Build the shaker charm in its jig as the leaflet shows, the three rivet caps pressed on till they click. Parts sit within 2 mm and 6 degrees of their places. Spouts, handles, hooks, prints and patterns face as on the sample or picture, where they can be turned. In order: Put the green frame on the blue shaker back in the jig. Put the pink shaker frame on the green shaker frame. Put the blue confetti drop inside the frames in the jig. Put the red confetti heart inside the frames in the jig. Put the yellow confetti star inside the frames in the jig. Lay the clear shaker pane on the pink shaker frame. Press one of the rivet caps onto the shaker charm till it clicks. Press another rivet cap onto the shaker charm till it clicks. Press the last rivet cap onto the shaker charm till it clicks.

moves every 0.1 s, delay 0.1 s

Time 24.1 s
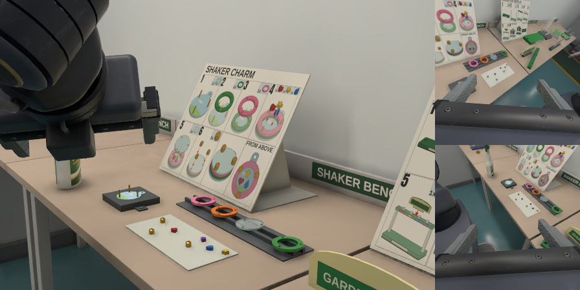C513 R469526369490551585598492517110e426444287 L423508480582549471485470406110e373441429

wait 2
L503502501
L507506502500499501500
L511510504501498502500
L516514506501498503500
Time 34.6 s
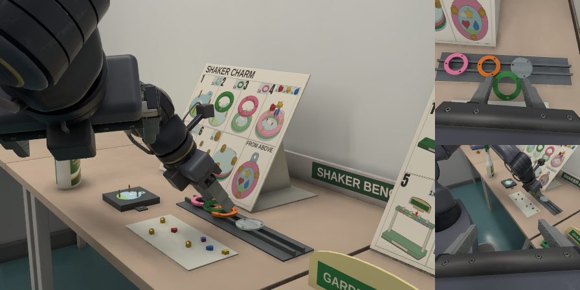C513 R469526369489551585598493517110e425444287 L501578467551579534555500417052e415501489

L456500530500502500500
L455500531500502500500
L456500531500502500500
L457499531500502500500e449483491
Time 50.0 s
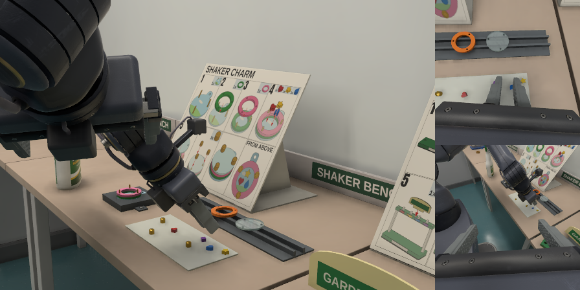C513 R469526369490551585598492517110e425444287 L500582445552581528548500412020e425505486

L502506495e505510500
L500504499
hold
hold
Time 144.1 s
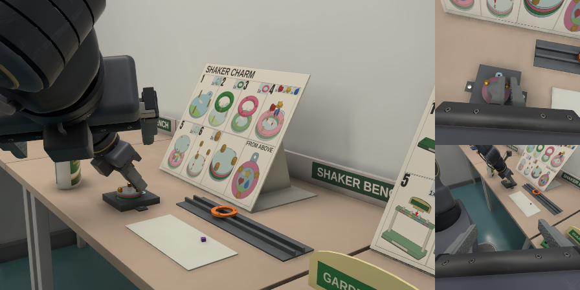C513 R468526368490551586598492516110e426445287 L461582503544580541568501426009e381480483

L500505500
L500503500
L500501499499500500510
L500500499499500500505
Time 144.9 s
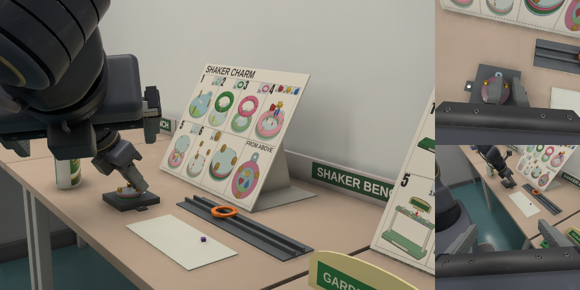C513 R469526369490551585598492517110e425445287 L461582502543581540568500426014e382478482

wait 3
L499496500
L499491499
L497483498500499500500
L494477496500497500540
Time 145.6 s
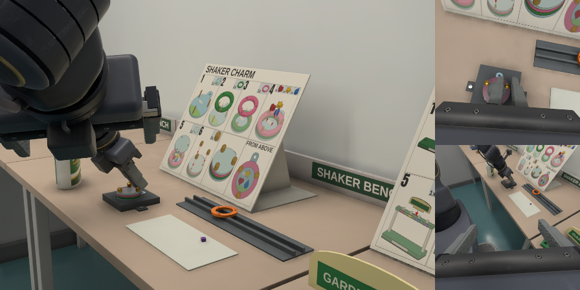C513 R469526369490551585598492517110e425445287 L461580502543581540568500426014e382474480

L488474492500494500540
L482475489500491500540
L478476488500489500540e491475475
L479478488500489500540
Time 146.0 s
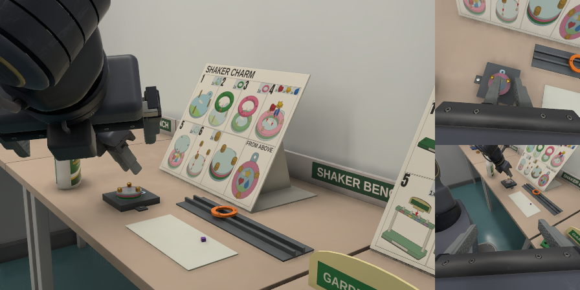C513 R469526369490551585598492517110e425444287 L455569499539581544575500434038e379462469

L483484491500492500535
L490490494500495500500
L495495497
hold
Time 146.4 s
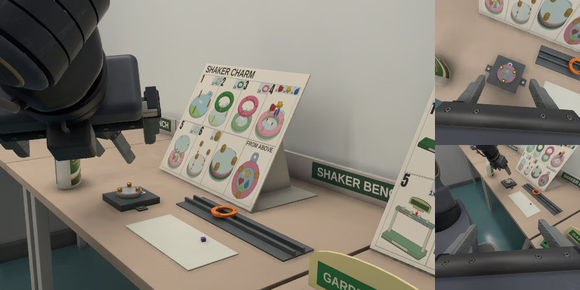C513 R469526369490551585598492517110e425444287 L449563496534581548582500442080e378457462

hold
hold
hold
hold
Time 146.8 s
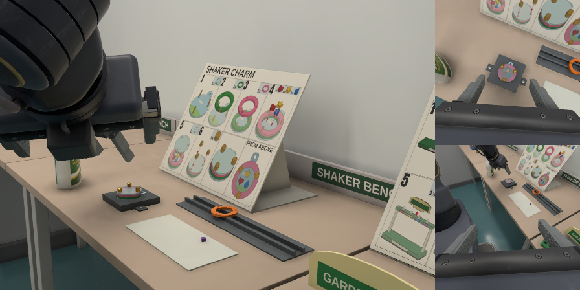C513 R469526369490551585598492517110e425444287 L449563496534581548582500442080e378457462

hold
hold
hold
hold
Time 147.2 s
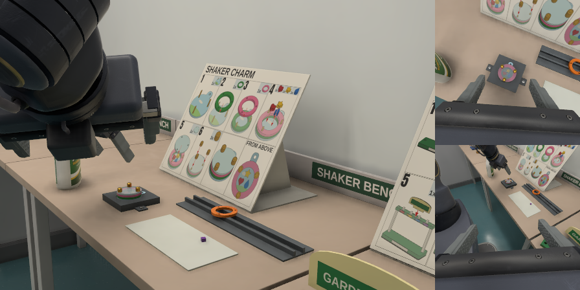C513 R469526369490551585598492517110e425444287 L449563496534581548582500442080e378457462

done
